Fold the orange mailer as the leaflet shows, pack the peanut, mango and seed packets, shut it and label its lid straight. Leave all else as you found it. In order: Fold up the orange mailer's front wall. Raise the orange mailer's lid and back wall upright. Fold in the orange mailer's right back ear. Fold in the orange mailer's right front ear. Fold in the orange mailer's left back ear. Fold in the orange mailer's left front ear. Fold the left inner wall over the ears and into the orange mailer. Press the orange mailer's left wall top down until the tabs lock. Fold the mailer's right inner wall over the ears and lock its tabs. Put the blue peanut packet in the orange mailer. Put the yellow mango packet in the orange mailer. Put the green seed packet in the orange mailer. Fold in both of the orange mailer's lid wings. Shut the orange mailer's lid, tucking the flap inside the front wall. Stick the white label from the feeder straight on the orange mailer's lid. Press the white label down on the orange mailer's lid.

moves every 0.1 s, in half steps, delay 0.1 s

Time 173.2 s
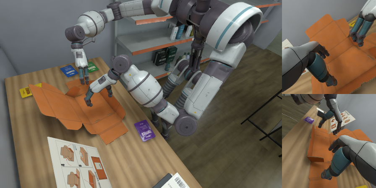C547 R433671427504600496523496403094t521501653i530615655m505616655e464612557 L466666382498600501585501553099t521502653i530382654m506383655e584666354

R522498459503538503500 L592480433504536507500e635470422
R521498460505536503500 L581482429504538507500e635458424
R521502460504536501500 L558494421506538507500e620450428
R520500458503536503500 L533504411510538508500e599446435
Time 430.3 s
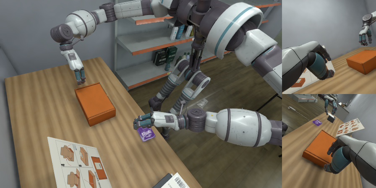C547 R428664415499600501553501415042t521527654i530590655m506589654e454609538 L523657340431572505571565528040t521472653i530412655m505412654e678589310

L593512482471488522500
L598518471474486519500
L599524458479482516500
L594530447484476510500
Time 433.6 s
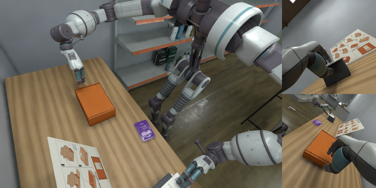C547 R428664416499600501553501415042t521527654i530590655m506589654e454609538 L570680288432550446539587531022t521463653i530422655m505420654e683585313

Lt500496500i500506500m500504500
Lt500496500i500506500m500504500
Lt500495500i500506500m500505500
Lt500495500i500501499m500505500
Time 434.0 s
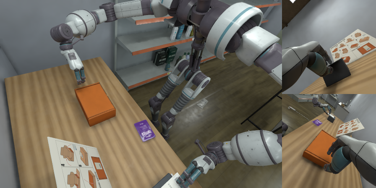C547 R428664416499600501553501415042t521527654i530590655m506589654e454609538 L570680288432550446539587531011t522459653i530428655m505426654e683585313

L500502500t500495500i500500499m500505500
Lt500495500m500505500
Lt500497500m501500500
Lt500496498i500503499m501502498
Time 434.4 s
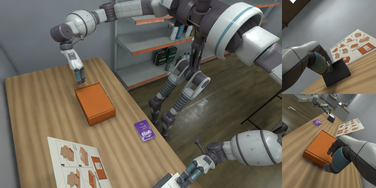C547 R428664416499600501553501415042t521527654i530590655m506589654e454609538 L571680289432550446539587531004t522453654i530429655m505429655e683585313

Lt500494497i500505498m500503498
R500500500 Lt500494497i500506498m500504498
L500500500t500494498i500506498m500505498
L503490503i500507498
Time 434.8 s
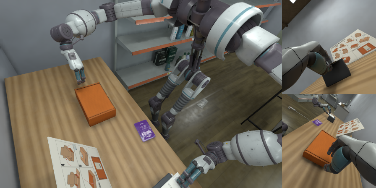C547 R428664416499600501553501415042t521527654i530590655m506589654e454609538 L570680288432550446539587531000t522450652i530430654m506429654e683585313

L508476508t501493498m500505498
L514462513t501493498
L519448518
L519434518
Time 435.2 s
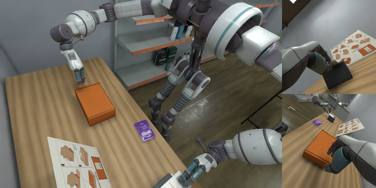C547 R428664416499600501553501415042t521527654i530590655m506589654e454609538 L573674290432550446539587531000t522449652i530433653m505432653e681575310

L521426517
L521420517
L519424516
L511452510
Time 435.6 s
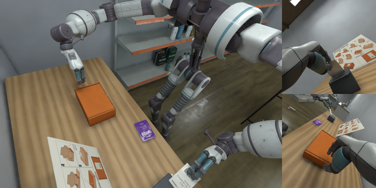C547 R428664416499600501553501415042t521527654i530590655m506589654e454609538 L577661293432550446539586531000t522449652i530433654m505432653e677559307

L505482503
hold
hold
R505514488502498499500t500503500i500498500m500499500 L466500527
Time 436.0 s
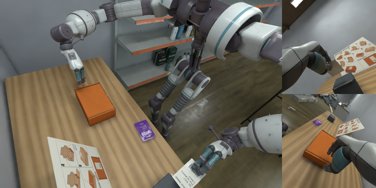C547 R428664416499600501553501415042t521527654i530590655m506589654e454609538 L578654295432550446539587531000t522449652i530433654m505432653e674552307

R509526479502496499500t500506500i500495500m500495500 L430498557
R508522482500496500500t500506500 L415498572
Rt500505500i500495500m500495500 L415496572501502502500
Rt500503499i500499500m500499500 L418496573502504501500
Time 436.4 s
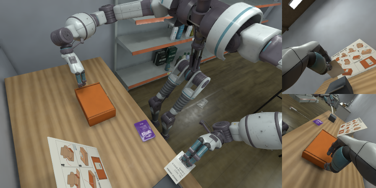C547 R429668413500600502555502416033t522532654i530585655m506585654e454611535 L567654304432550446539587531000t522449652i530433654m505432653e678562308

Rt500508498i500495499m500498499 L418498573
Rt500499500i500499500m499500500 L416498573
Rt500502500i500498500m500499500 L415498572
Rt500505499i500496499m500498500 L417496571501504502500
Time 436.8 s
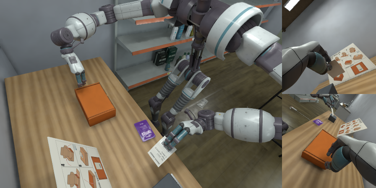C547 R429667413499600501555502417026t522536653i530582654m506583654e454611535 L547654322432550447539587531000t522449652i530433654m505432653e683595315

Rt500499500i500501500m500501500 L417496571
Rt500496501i500501501m500500501 L416498573502504501500e467632540
Ri500502501 L416498573e455628541
Rm500499500 L415498572i499505498m501502500e448626545
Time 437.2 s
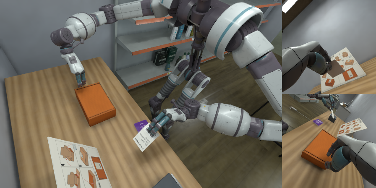C547 R429667413499600501555502417025t522536653i530581654m506583654e454611535 L532653335431550447539587531000t522449652i530433654m505432653e679617322

Rt500499500 L417502571500504500500e438620549
L417502571e428610550
L417502571502504501500e422600549
L417504571502504501500e417594553
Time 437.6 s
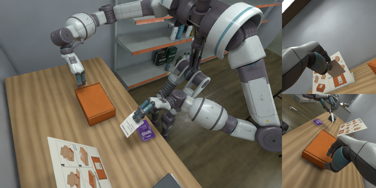C547 R429667413499600501555502417027t521534653i530581655m506582654e454611535 L514653350431550448539587531000t522449652i529433653m506432654e666643332

L417506571e413586554
L417504571e411576554
L417506571502504501500e411566554
L419506569e411558554
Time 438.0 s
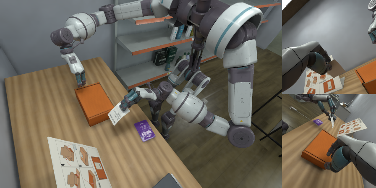C547 R429667413499600501555502417027t521534653i530581655m506582654e454611535 L495654367430550449539587531000t522449652i529433653m506432654e643665347

L419506571e409552557
L419504571e409544557
L419506571500504500500e412538558
L419506569e413532556
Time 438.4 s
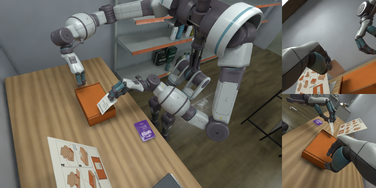C547 R429667413499600501555502417027t521534653i530581655m506582654e454611535 L478655382429550450539587531000t522449652i529433653m506432654e623675360

L419506569e414526557
L419504569e414518557
L426506565502502501500e421512554
L453504541
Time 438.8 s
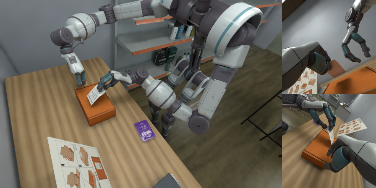C547 R429667413499600501555502417027t521534653i530581655m506582654e454611535 L460656397428550451539587530000t522449652i529433653m506432654e605680373

hold
hold
hold
L502500499500502500500
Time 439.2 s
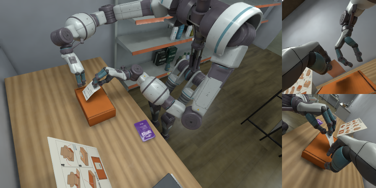C547 R429667413499600501555501417027t521534653i530581655m506582654e454611535 L456656400428550452539587531000t522449652i529433653m506432654e603680375

hold
hold
R499500502
L499500498
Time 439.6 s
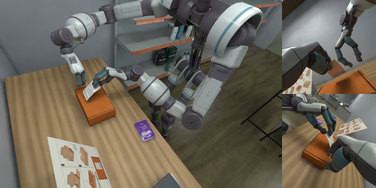C547 R429667413499600501555501417027t521534653i530581655m506582654e454611535 L456656401428550452539587530000t522449652i529433653m506432654e603680374

hold
hold
hold
Le493496489
Le481486466
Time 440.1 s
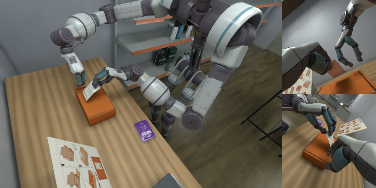C547 R429667413499600501555502417027t521534653i530581655m506582654e454611535 L456656400428550452539587531000t522449652i529433653m506432654e603679373

L500500500e470476450
Le467472444
Le466470447
R500502500 Le464468449
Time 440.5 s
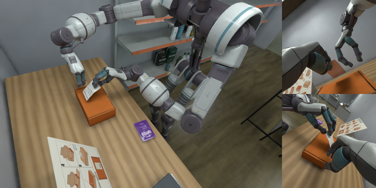C547 R429667413499600501555502417027t521534653i530581655m506582654e454611535 L456656400427549452539587530000t522449652i529433653m506432654e596674362

L500500500e472476464
Le488488485
hold
hold
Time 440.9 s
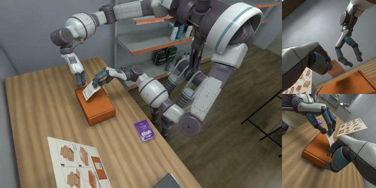C547 R429668413499600501555502417027t521534653i530581655m506582654e454611535 L456657400427549452539587530000t522449652i529433653m506432654e593671357

hold
hold
L495516497499498498500
L491534498497496497500
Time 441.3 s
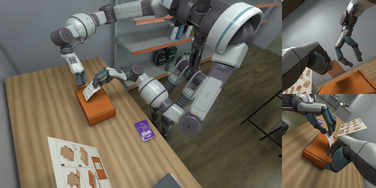C547 R429667413499600501555502417027t521534653i530581655m506582654e454611535 L456657400428550452539587531000t522449652i529433653m506432654e593671358

L499540502497496497500
L508536508498498499500e506506509
L513532511e509506504
L513532509e510506506
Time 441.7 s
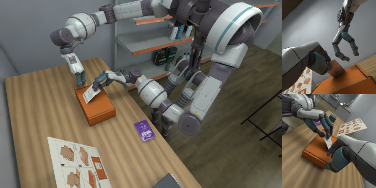C547 R429668413499600501555502417027t521534653i530581655m506582654e454611535 L456664401430550450540587530000t522449652i529433653m506432654e593672360

L513532509e512506507
L510528506t501494498i500506498m499503498e510504506
L505518503
hold
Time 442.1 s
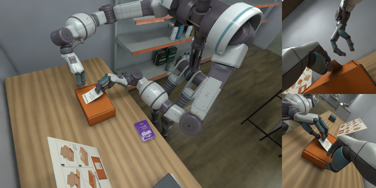C547 R429667413499600501555502417027t521534653i530581655m506582654e454611535 L459671403430550450540587530000t522449652i529433653m506432654e596674361

hold
L501500498500502500500m501501499
L503500497500504500500
hold
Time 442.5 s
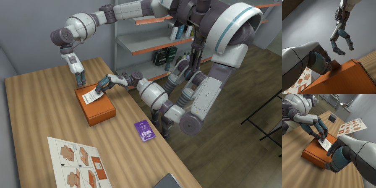C547 R429667413499600501555501417027t521534653i530581655m506582654e454611535 L459671403429550450540587530000t522449652i529433653m505432653e596673361

hold
hold
hold
hold
hold
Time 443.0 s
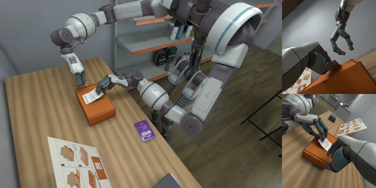C547 R429667413499600501555502417027t521534653i530581655m506582654e454611535 L459671402429550451541587529000t522449652i529433653m506432653e597673360

hold
L499500502
hold
L500500500
hold
R514504482e497498488
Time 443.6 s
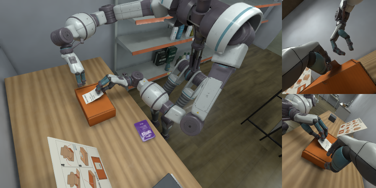C547 R429667413499600501555502417027t521534653i530581655m506582654e454611535 L459671403429550451541587529000t522449652i529433653m506432653e597673360

R534510450e493508467
R549514425e492518446
R553518418e495522439
R546520430
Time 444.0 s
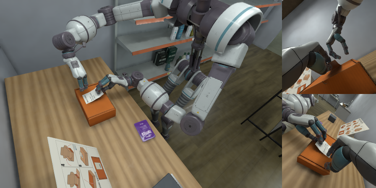C547 R435670404500600502555501417027t521534653i530581655m506582654e453613528 L459672403429550451541587529000t522449652i529433653m506432653e597673360

R535532452
R520538474
R507528488
R501518498
